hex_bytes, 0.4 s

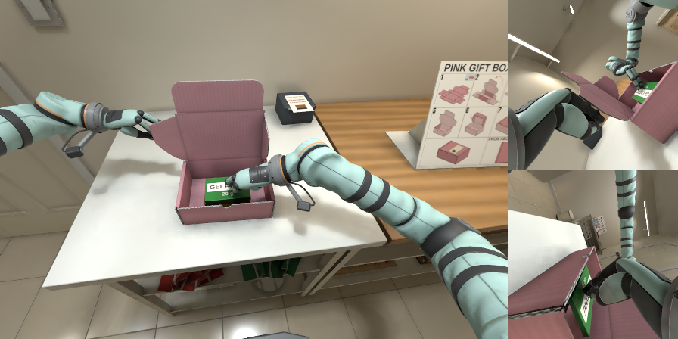R -33 401 303, -40 84 36, -91 -32 -25, 0, tips 11 41 102, 17 40 104, 3 41 105. L -223 326 401, 63 75 18, -77 64 1, 0, tips 11 -38 101, 19 -41 105, 3 -42 105. Base. Head -8 38. Camera 1323, 2 74 67, 100 -3 0

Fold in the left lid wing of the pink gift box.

7FF7FB800800800800FFF7D06F18A78248C287E7F58618417E57F7810800800800FFF800800800800800800800800800800800800800800
